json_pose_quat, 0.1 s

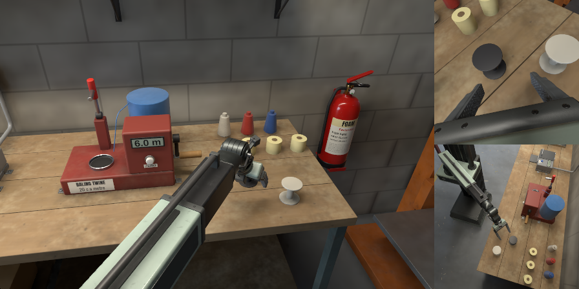R 513 676 11, 34 49 -80, 83 -56 1, 94. Camera 261 -150 707, 14 83 -55, 99 -15 1
{"arm": {"position": [0.513, 0.676, 0.011], "rotation": [0.143, -0.839, -0.445, -0.278], "gripper": 0.094}}

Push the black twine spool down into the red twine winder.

{"arm": {"position": [0.503, 0.704, 0.017], "rotation": [0.155, -0.827, -0.454, -0.293]}}
